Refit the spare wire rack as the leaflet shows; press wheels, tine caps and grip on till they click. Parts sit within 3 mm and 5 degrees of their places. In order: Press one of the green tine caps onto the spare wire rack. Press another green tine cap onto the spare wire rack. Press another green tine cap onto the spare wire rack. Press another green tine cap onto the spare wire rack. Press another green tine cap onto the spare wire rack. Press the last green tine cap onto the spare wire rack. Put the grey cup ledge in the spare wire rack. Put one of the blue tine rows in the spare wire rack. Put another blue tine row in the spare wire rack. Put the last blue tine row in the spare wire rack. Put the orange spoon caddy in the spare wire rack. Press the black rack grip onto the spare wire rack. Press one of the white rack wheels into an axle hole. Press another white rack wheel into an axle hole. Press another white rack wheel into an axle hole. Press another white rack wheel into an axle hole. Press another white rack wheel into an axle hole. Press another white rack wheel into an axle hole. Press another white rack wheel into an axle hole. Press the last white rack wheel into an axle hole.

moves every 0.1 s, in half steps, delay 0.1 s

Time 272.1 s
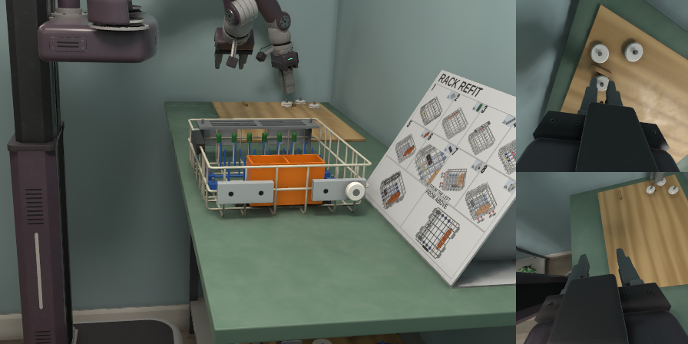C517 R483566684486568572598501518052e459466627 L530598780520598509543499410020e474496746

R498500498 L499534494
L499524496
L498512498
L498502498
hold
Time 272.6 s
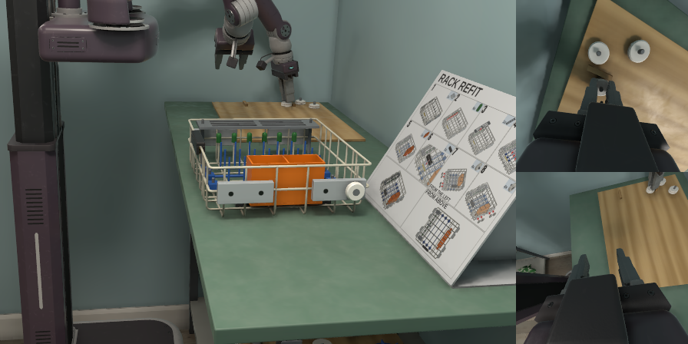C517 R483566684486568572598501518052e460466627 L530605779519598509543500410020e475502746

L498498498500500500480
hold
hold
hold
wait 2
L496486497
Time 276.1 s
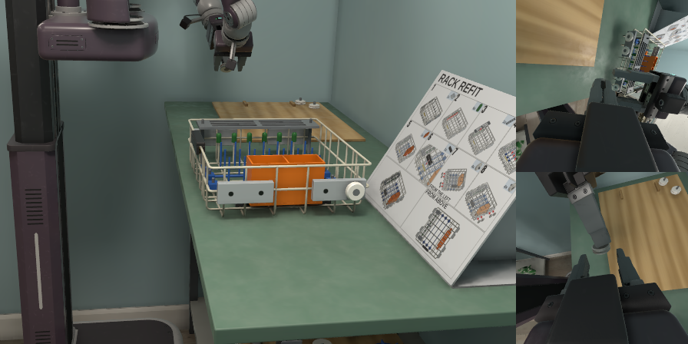C517 R482568688486568572598501518052e460468629 L483565696533573440513433427007e449456724

R492520523
R494512513
R497504506
R498500500
hold
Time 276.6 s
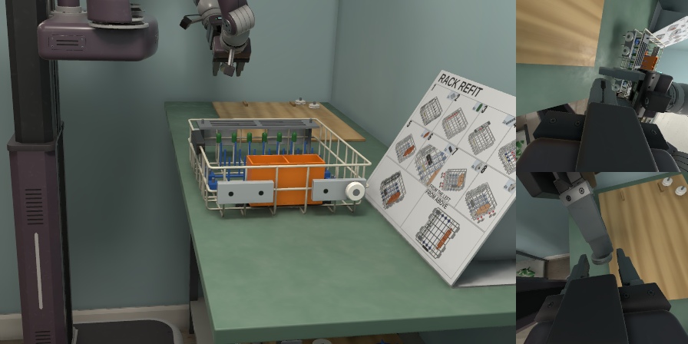C517 R481572692486568572598501518052e461472633 L483565696533573440513433427007e449456724

R498498498500500500460
R498498500500500500460
R498498500500500500460
R498498500500500500490
R498498498500500500490
R498498498500500500490
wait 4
L496498497500500500514
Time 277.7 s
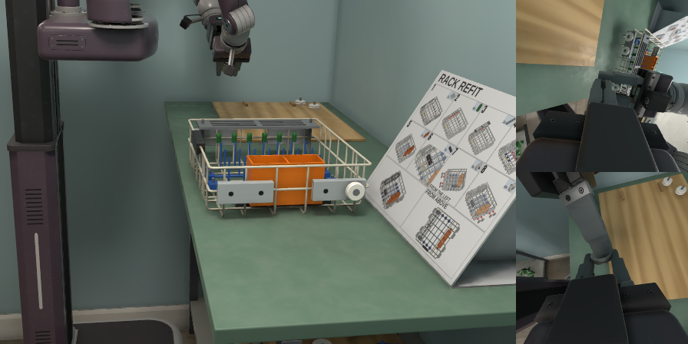C517 R481572692486568572598502518034e461472633 L483565696533573440513433427007e449456724

hold
hold
hold
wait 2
L496486510
R499498494 L495474517
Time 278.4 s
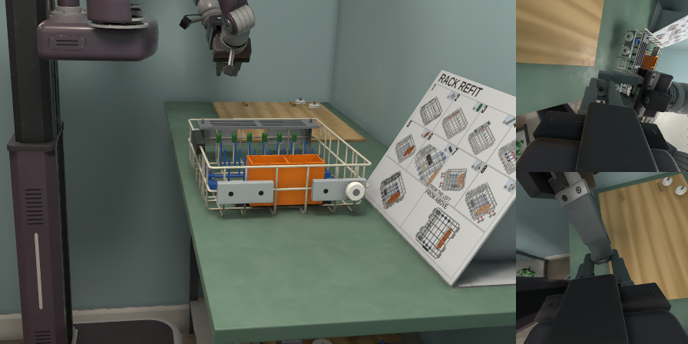C517 R481572692486568572598502518034e461472633 L483565696532573440513433427021e449456724

R506500475496500497500 L498476510507500505500
R515500450492502497500 L503486492518502515500
R523502425490502496500 L512496466532504528500
R530502410489500496500 L517502446542504538500
R531504404487500496500 L523502439546504538500
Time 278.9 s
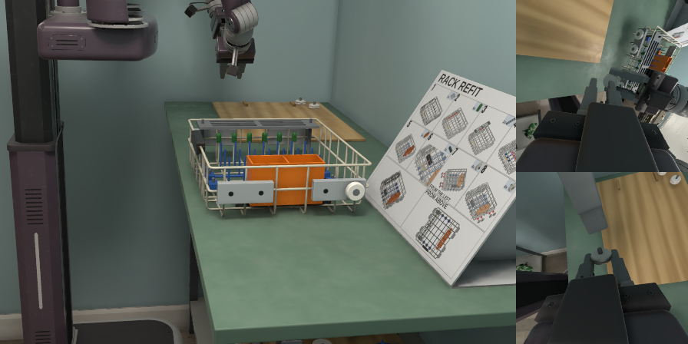C517 R485572681488572569599500517034e462470628 L485561694520586452521449417021e448448717

R530504410487500496500 L524502441543504534500
R526502417487500494500e514482468 L524502445539504531500e528496454
R524502419487500496500 L521500447540506529500
R529502402483502495500 L527500436544508530500
R537502379481502493500 L538500419544508526500
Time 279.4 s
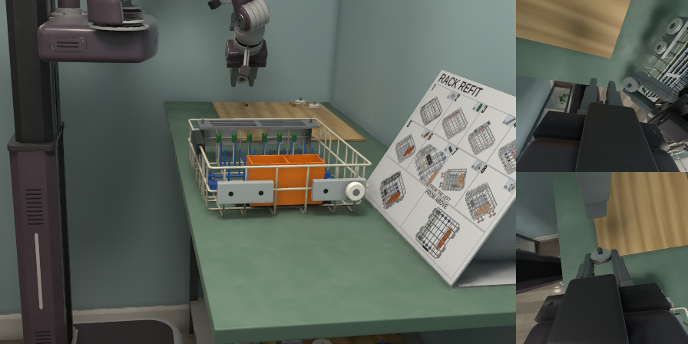C517 R493573658491579561599498517034e465466618 L492562679489599489525492404021e458447695

R544504363479500492500 L546504407534506516500
R544504361479500492500 L548512399517504507500
R543504365479502492500 L550540397501504494500
R541502367479502494500 L552572399491504480500
R541502367477502494500 L548594411484502473500
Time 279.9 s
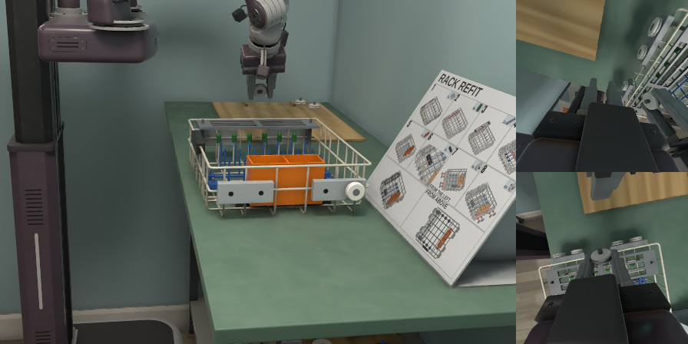C517 R505573624498587548598494516034e468464604 L505568653483598509520513403021e468464674

R541502365477502492500 L541598426483500471500
R543502365479500492500 L526582456488500478500
R543500365479500492500 L511556482492500486500
R541500365477502492500 L502530498
R541500365477502492500 L499510504
